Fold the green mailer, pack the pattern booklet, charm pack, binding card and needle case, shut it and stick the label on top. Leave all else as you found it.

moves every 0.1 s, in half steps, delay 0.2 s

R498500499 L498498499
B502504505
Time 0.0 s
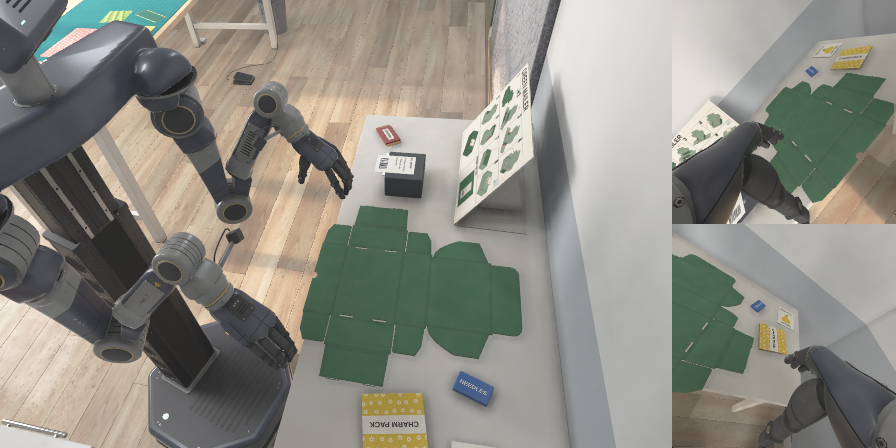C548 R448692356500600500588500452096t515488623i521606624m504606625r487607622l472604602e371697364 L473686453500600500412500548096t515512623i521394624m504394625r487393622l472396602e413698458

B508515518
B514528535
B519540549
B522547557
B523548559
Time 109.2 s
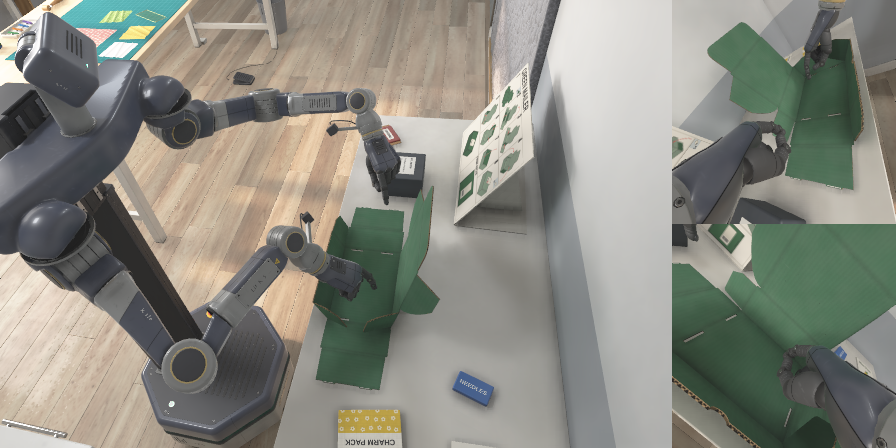C548 R485728405500600500600500494000t533578594i528610621m505540563r490537559l478538555e415687341 L509716481504600492460509591000t533422595i529390622m506460564r490463559l478463555e429681537

R496550499
R496550499
R496538499
R498530499e495510503
R496532499i500499501e498506501 L502504499
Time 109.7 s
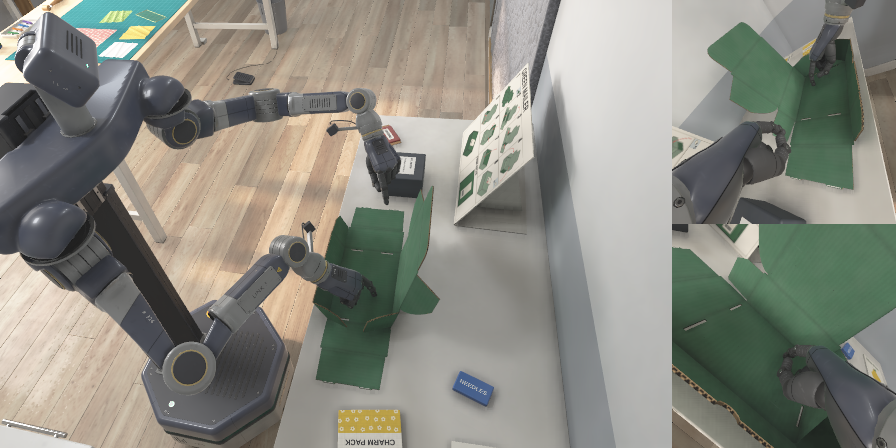C548 R485737405501600500600499494000t533578594i528611621m505540563r490537559l478538555e413692342 L509716481504600492460509591000t533422595i529390622m506460564r490463559l478463555e429681537

R497532497i501498501 L531530494500494500500e519502482
L562558485500490500500e535506464
L576564479500490500500
L576556473500490500500
R499524498i501496502 L566544464
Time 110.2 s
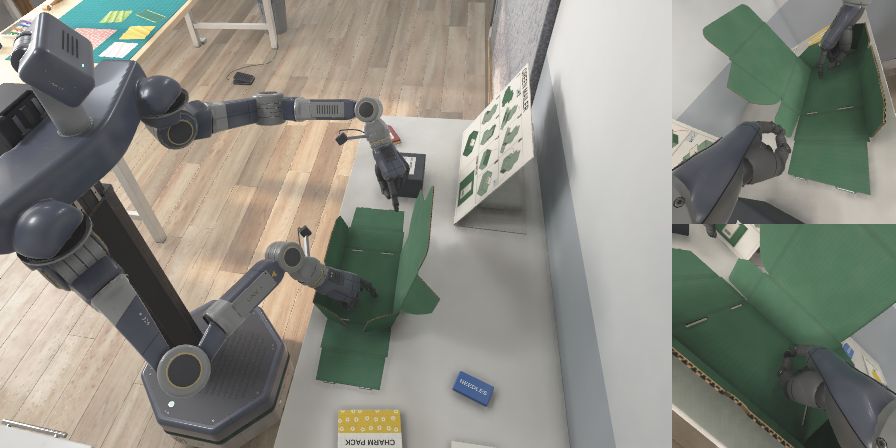C548 R485739405506600501600494494000t533578594i528614619m505540563r490537559l478538555e411693341 L520725478504600492455509589000t533422595i529390622m506460564r490463559l478463555e436682530

Ri501496502 L550530453
Ri502495503 L517512451
L481500456e491506510
Ri501492503 L455492482
Ri501493503 L445488506
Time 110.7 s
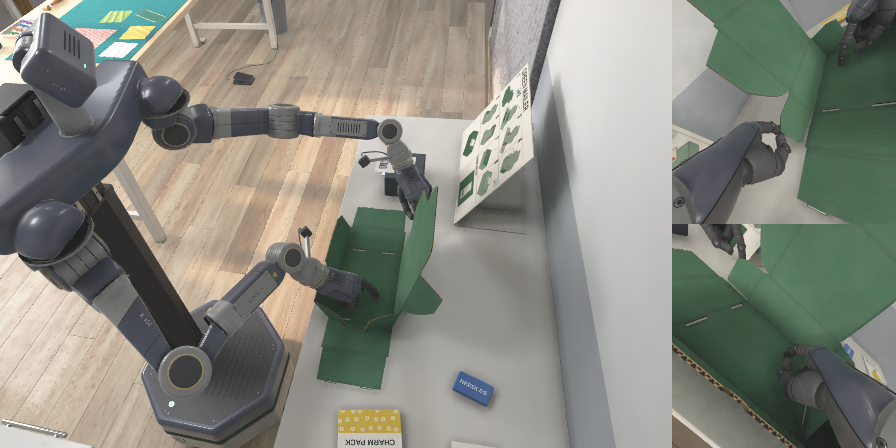C548 R485739405506600501600494494000t533578594i529614620m505540563r490537559l478538555e411693341 L528732467504600492452509587000t533422595i529391622m506460564r490463559l478463555e444682519

L443488512
Ri500491504 L443488503
Ri500489504 L445490489i501500499e468506533
L446492477e474502526
L453494467i501499499
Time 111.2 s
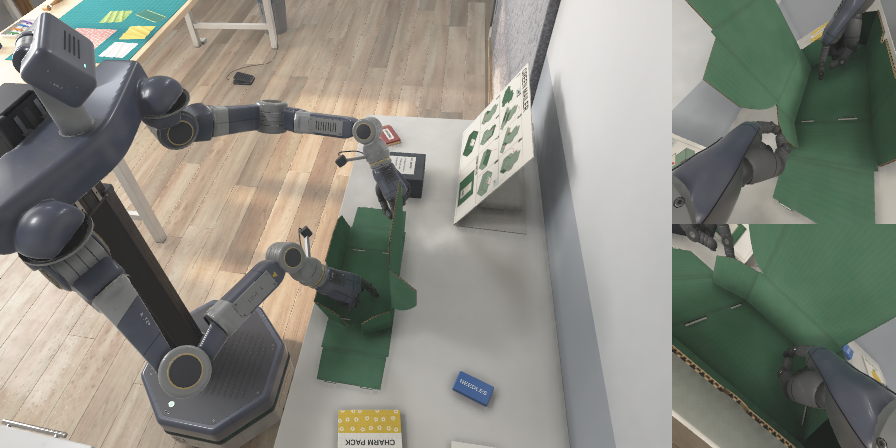C548 R485739405506600501600494494000t533578594i529613621m505540563r490537559l478538555e411693341 L512729467505600492452509587000t533422595i528391622m506460564r490463559l478463555e433686531

Ri500489503 L460496454i501500500
L475496446i501499500
L491496442
Ri499488504 L503498441i501499500e530490475
L510500455i501499500
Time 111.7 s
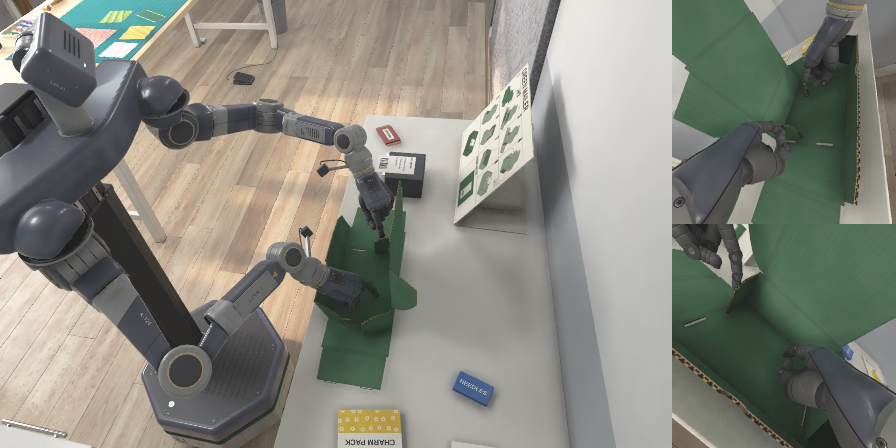C548 R486739405506600501600494494000t533578594i529613620m505540563r490537559l478538555e411693341 L504727455504600492452509587000t533422595i529391621m506460564r490463559l478463555e432687531

L505502512
Ri499487504 L498500568500502500500i501498500
L498494593500506500500
Ri499486505 L502488594500514500500i499500500e473494530
L492482593500522500500i499501500e478486529
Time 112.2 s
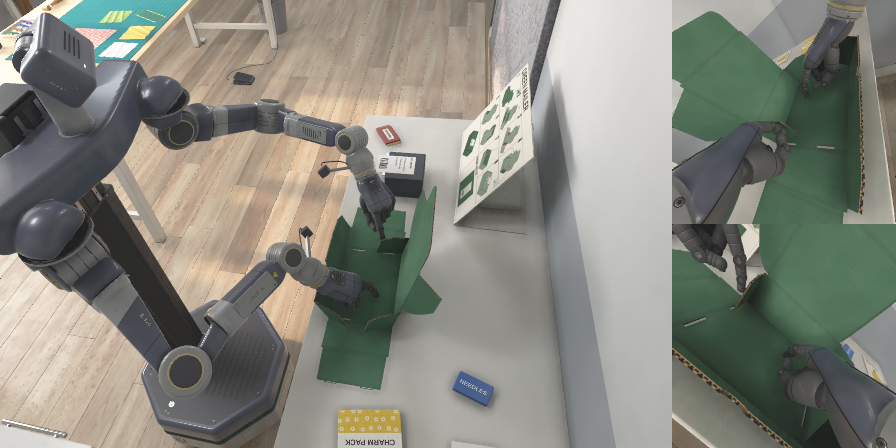C548 R486739405506600501600494494000t533578594i529613620m505540563r490537559l478538555e411693341 L504727462504600492454509588000t533422595i530389621m506460564r490463559l478463555e430687533

L474476588500528500500e473488530
Ri499484505 L448492571502522501500e456502532
L428512553501510502500e435518534
Ri499484505 L415526539499504502500e419530532
Ri499484505 L410532526e413536524
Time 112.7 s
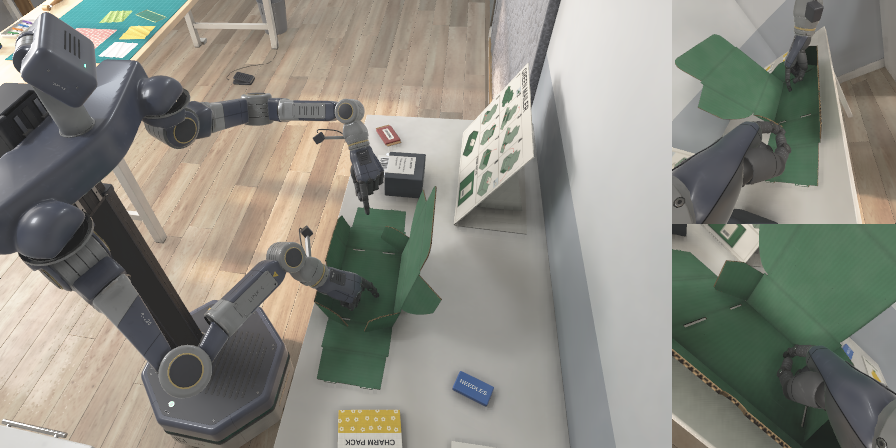C548 R486739405506600501600494494000t533578594i529612621m505540563r490537559l478538555e411693341 L494725483503600492471509595000t533422595i529390621m506460564r490463559l478463555e418687542

Ri499483505 L422534498e431534511
L443532472
Ri498482505 L478516459
L512498456
Ri498481505 L536486464
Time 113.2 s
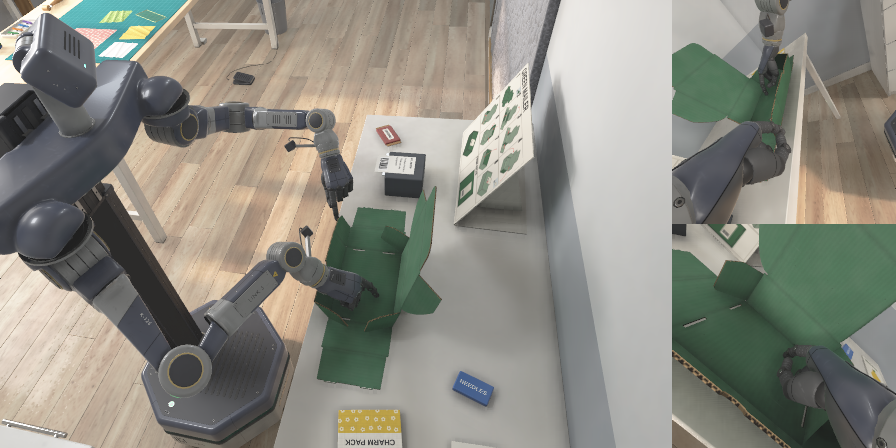C548 R486739405506600501600494494000t533578594i529612621m505540563r490537559l478538555e411693341 L477732482503600491471509595000t533422595i529390621m506460564r490463559l478463555e403695545

L552480475
L554480469e560474485
Ri498481505 L548482459
L536484450
L522488442
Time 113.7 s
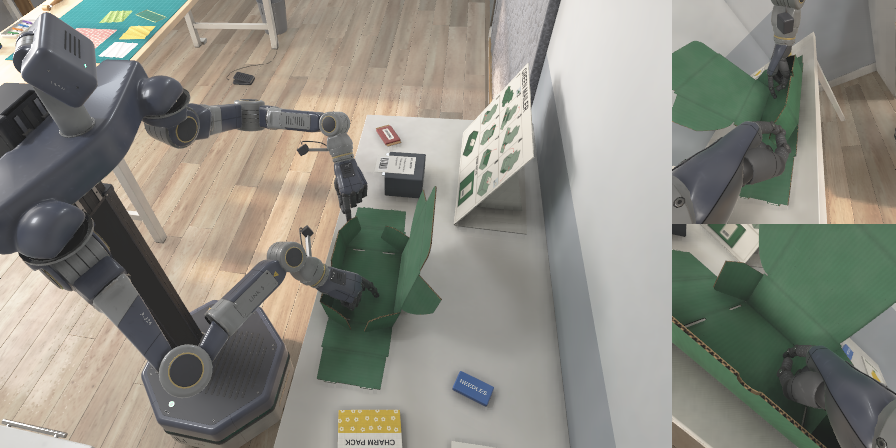C548 R486739405506600501600494494000t533578594i529611621m505540563r490537559l478538555e411693341 L488728473502600492472509596000t533422595i529392622m506460564r490463559l478463555e415691542

L506492438i500497499
Ri498481505 L490496437
Ri498480505 L476500442i500497498e513500491
L472502457i500497498
L498500499
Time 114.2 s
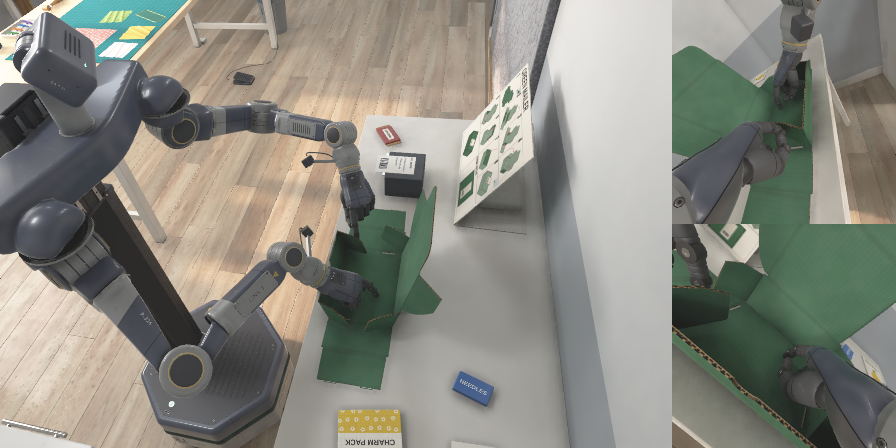C548 R486739405507600501600494494000t533578594i529611621m505540563r490537559l478538555e411693341 L490726457502600491472509595000t533422595i528391622m506460564r490463559l478463555e425690536

L524498542i500499500
L526500567
Ri498479505 L514500572500498500500e476496520
L512486572498494499500i501501501e475490524
L516470571496488499500e477488523
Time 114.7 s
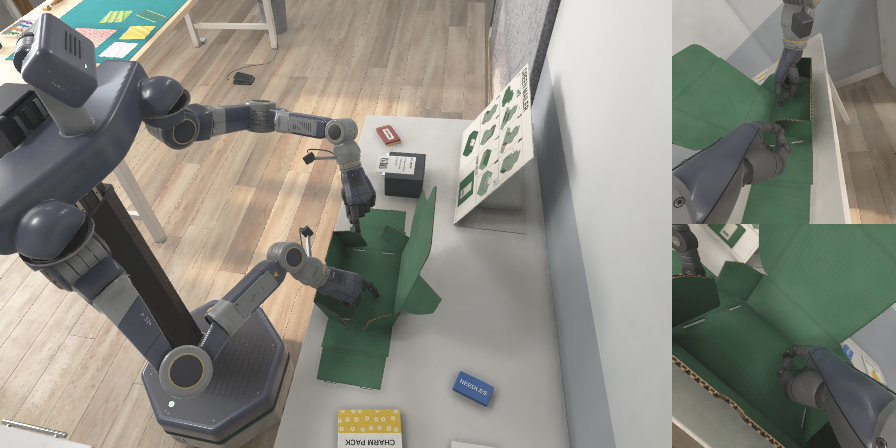C548 R486739405506600501600494494000t533578594i529611621m505540563r490537559l478538555e411693341 L492726466503600491471509595000t533422595i528389621m506460564r490463559l478463555e423689538

L521462570494484498500e478490521
Ri498479506 L520464563494486498500i500501500e483490516
L512478539496492499500
L503492511
hold
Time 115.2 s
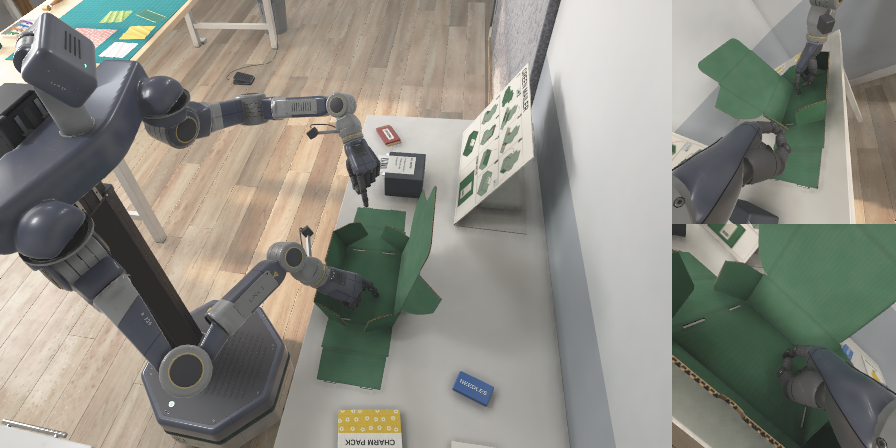C548 R486738405506600501600494494000t533578594i529610621m505540563r490537559l478538555e411693341 L497718483505599487461514591000t533422595i529390622m506460564r490463559l478463555e418687543

Ri498479505
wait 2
Ri498480505 L501500498
L502500499
hold
Ri498481504 L501500498
hold
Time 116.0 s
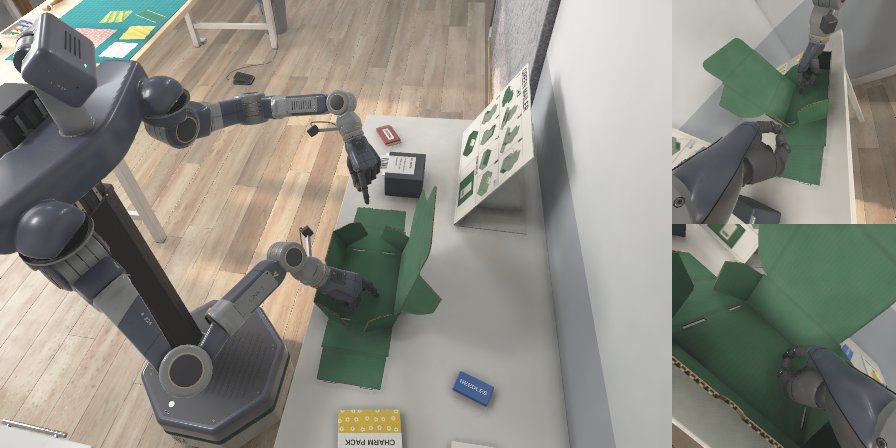C548 R486738405507600501600493494000t533578594i529610622m505540563r490537559l478538555e411693341 L497718483505599487460514591000t533422595i529390621m506460564r490463559l478463555e418687543

hold
Ri498480504 L485516519503480490500
L471532540503462482500
L464534548502456478500
Ri497479505 L467532547502456478500e390550500
L470534544501458480500e394548486
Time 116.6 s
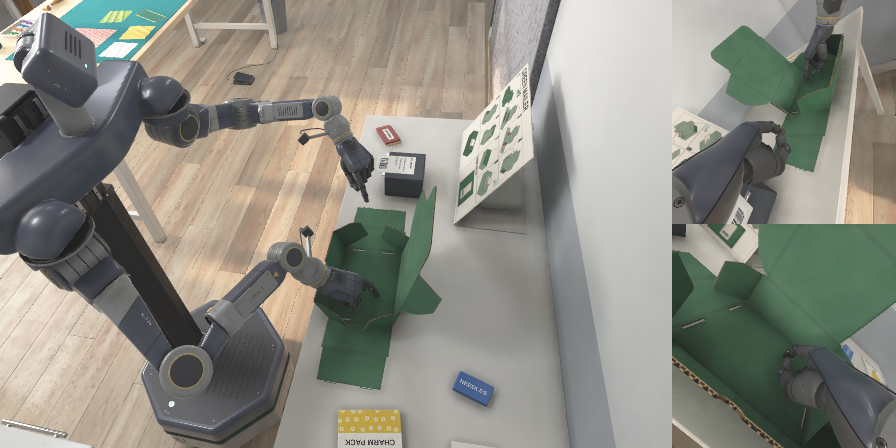C548 R486739405506600501600494494000t533578594i529611621m505540563r490537559l478538555e411693341 L492723491519598491442518580000t533422595i529390621m506460564r490463559l478463555e401695545

L473538538503462482500
Ri498478505 L482548522504474486500
L492556508502488494500
Ri498477506 L498538501
Ri497477506
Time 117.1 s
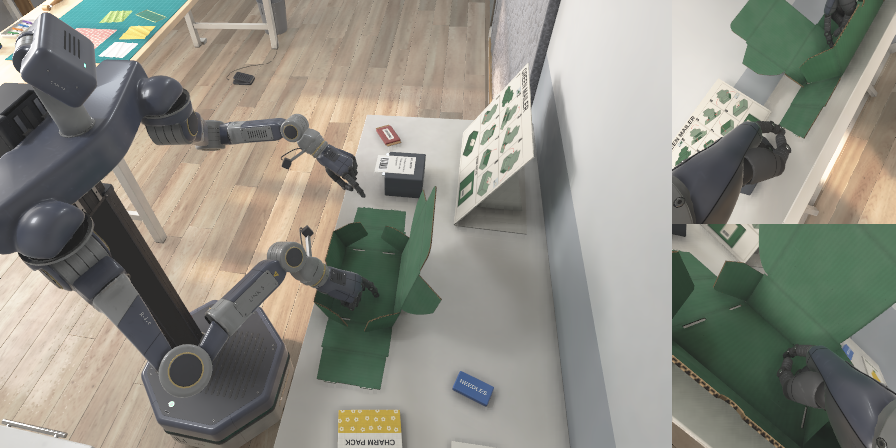C548 R486739405506600501600494494000t533578594i529611621m505540563r490537559l478538555e411693341 L487735500534594500425527560000t533422595i529390621m506460564r490463559l478463555e379708538

hold
hold
R490528497 L501508498
R492530498 L501516498
R494532498 L501518496
R494534500498502516500 L502514494
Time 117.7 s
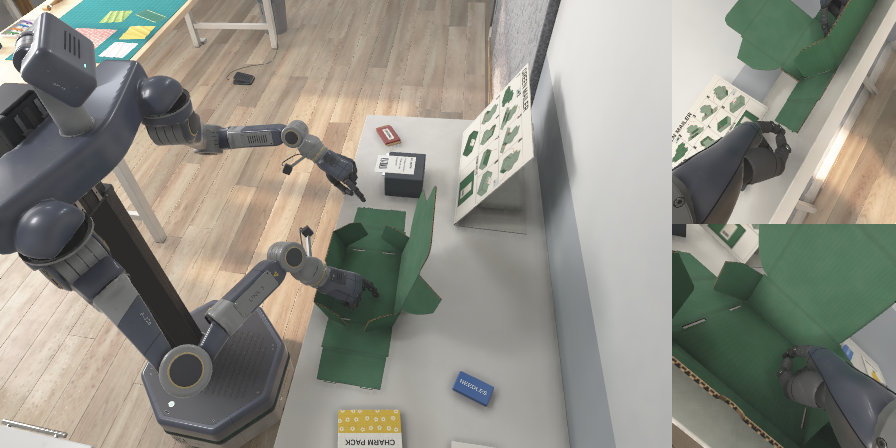C548 R486738405507600501600493494000t533578594i529610621m505540563r490537559l478538555e411693341 L487738500534594500425527561000t533422595i529390621m506460564r490463559l478463555e379709537

R494536498 L501510490
L500504485
R492536498i499481504 L498502483
L498502483498502501500
Ri499482504 L499504489487500509500
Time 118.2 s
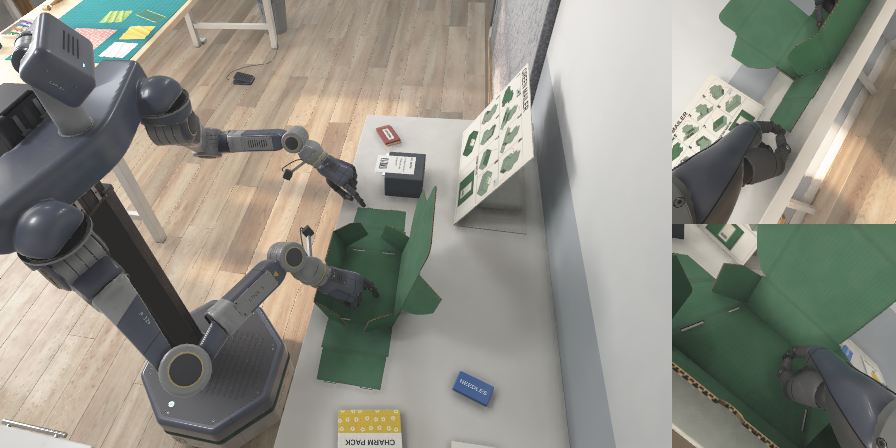C548 R487738405508600502599492493000t533578594i528608622m505540563r490537559l478538555e411694341 L487741498534594500425527560000t533422595i529390621m506460564r490463559l478463555e378710535

L502506494477500517500
Ri499483504 L502506499473500522500
L502506499472500521500e521488514
Ri499484504 L503506497472500521500
L502504499472500521500
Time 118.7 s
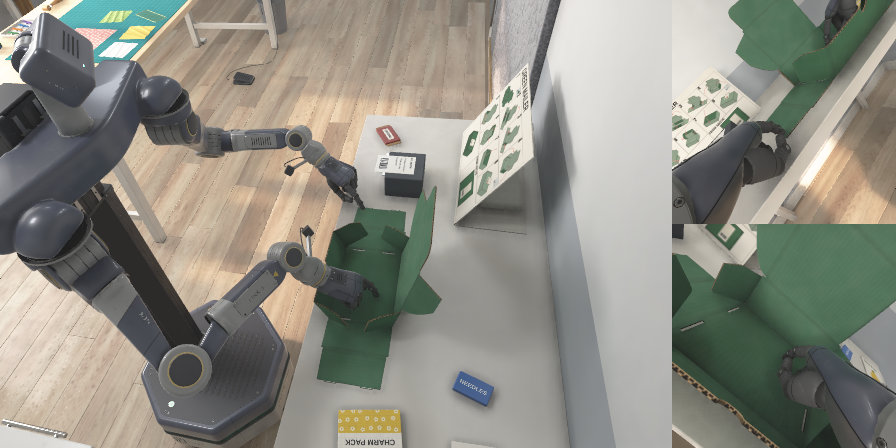C548 R487738405508600502599492493000t533578594i528607622m505540563r490537559l478538555e411694341 L486741495522596483422528556000t533422595i529390621m506460564r490463559l478463555e382709537

Ri499485504 L501504498472500521500
L501504498472500521500
Ri499485503 L503504497472500521500
Ri500486503 L503504497474500520500
L501498496480500513500
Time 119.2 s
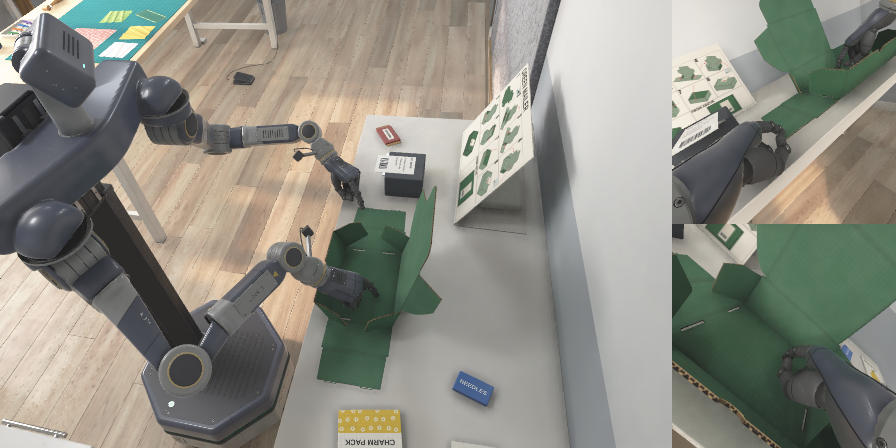C548 R487738405508600502599492493000t533578594i528608622m505540563r490537559l478538555e411694341 L485742494503590457416526548000t533422595i529390621m506460564r490463559l478463555e388709537

L501490496487500509500
R492534498 L501484496
L500478494e501488511
L499472489500500500500e499486512
L500468485
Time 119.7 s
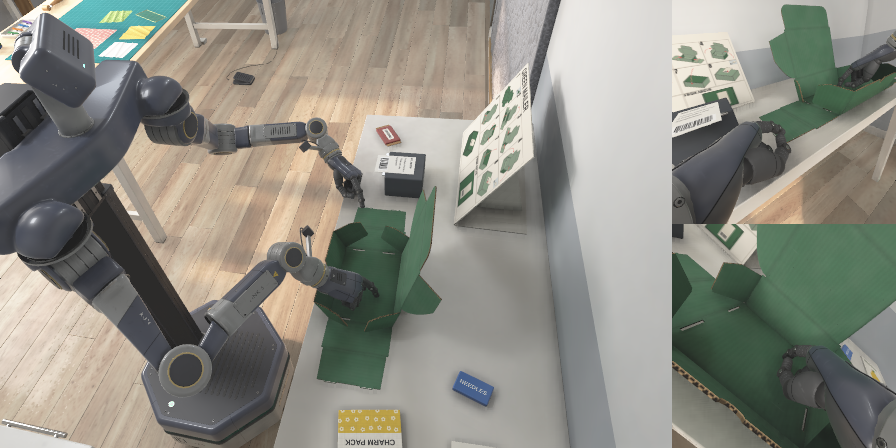C548 R487738405508600502599492493000t533578594i529608622m505540563r490537559l478538555e411694341 L484739492495583445414524545000t533422595i529390621m506460564r490463559l478463555e390708538

Ri499486504 L498466477
L496464470
Ri499487504 L495466465
Ri500487504 L494470459
Ri500487504 L494480453e503496505
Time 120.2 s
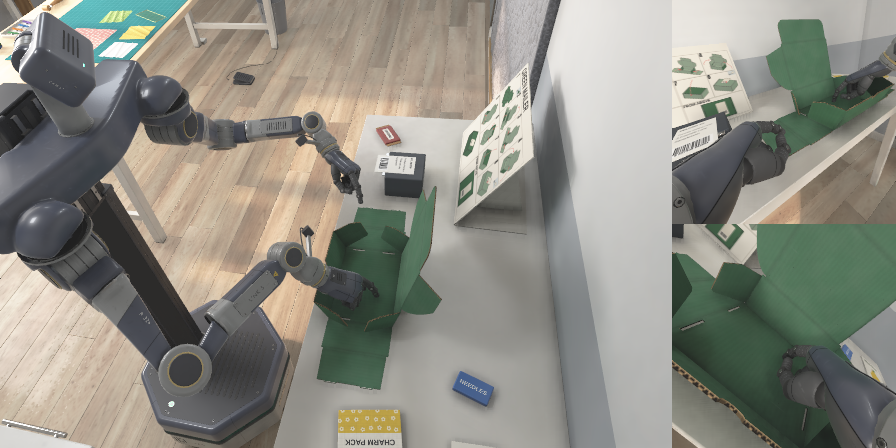C548 R487738405508600502599492493000t533578594i529609622m505540563r490537559l478538555e411694341 L483729487495583445414524545000t533422595i529390621m506460564r490463559l478463555e390706540

L494488453
Ri500487504 L496494470
hold
hold
Ri500488504
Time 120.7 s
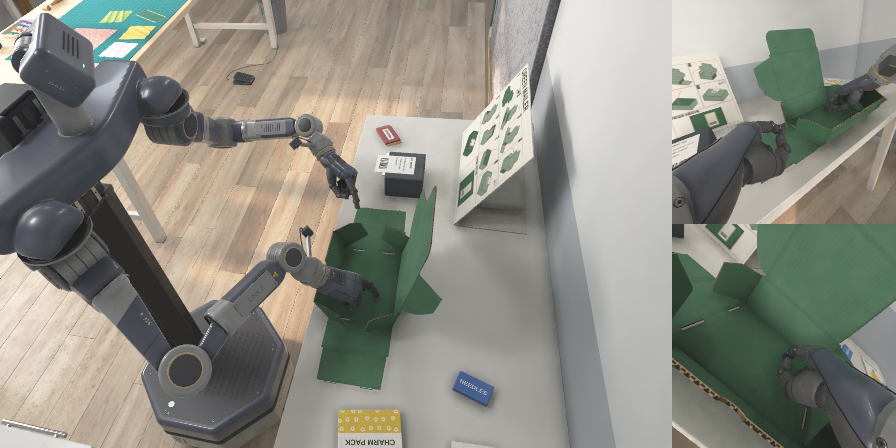C548 R487739405508600502599492493000t533578594i529609622m505540563r490537559l478538555e411694341 L481725477495583445414524545000t533422595i529390621m506460564r490463559l478463555e390705540

hold
hold
L504504499
Ri500489503 L506504500
hold
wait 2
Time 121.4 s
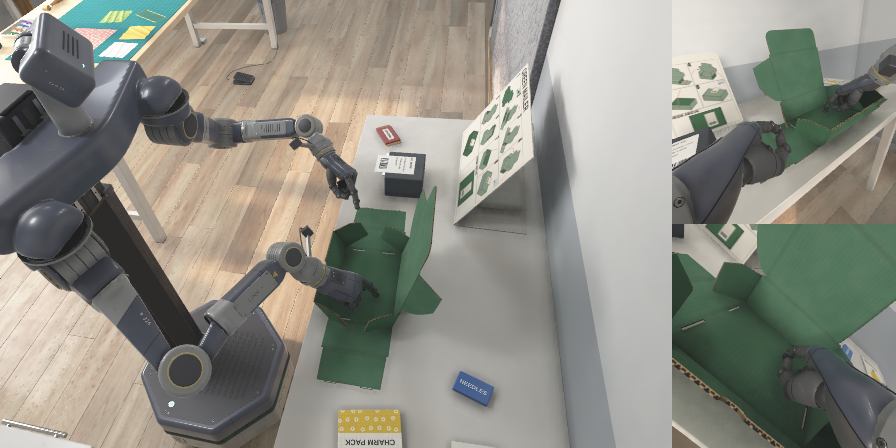C548 R486739405508600502599492493000t533578594i529609622m505540563r490537559l478538555e411694341 L481725477495583445414524545000t533422595i529390621m506460564r490463559l478463555e391705540

Lt500502502i499500500
Ri500489503 Lt499516516i496501501m500499501
Lt494542529i491502502m500498505r500499501l500500501
Lt487567528i491504503m501499506r500498505l501500501
Lt487566515i492504502m501498507r500499505l501499504
Lt488549501i495503501m500498505
Lt493528495i497501500m500498504r500500502
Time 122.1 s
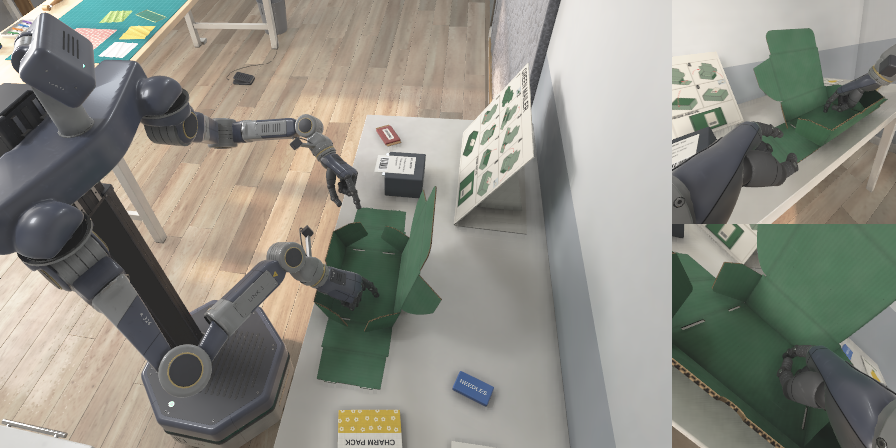C548 R487739405508600502599492493000t533578594i529609621m505540563r490537559l478538555e411694341 L481725477495583445414524545033t525473627i520392623m506459570r490461562l478463556e391705540

Li498500500r500499501
Lr500499501l500499501
Ri500490503 L513500497505506497500t499490501i499507501r500499502
L531496494513518491500t500484500i500511501
L542492489518526486500t500484497i500513501
